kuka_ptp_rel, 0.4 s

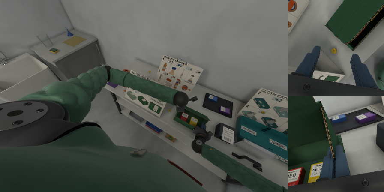R joints 20 54 -78 114 -50 -75 112, 588 -292 101, 96 -19 -22, -20 -98 -3, 2. L joints 59 29 -91 124 30 -84 21, 583 -63 247, 45 -17 -88, -87 -30 -39, 57. Torso joints 945. Base. Camera 128 26 894, 53 24 -81, 40 -92 0

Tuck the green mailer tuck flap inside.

R: GRIP(0.0)
L: PTP_REL {A1 5.05, A2 -8.15, A3 -1.66, A4 -7.14, A5 8.54, A6 -2.28, A7 -12.83}
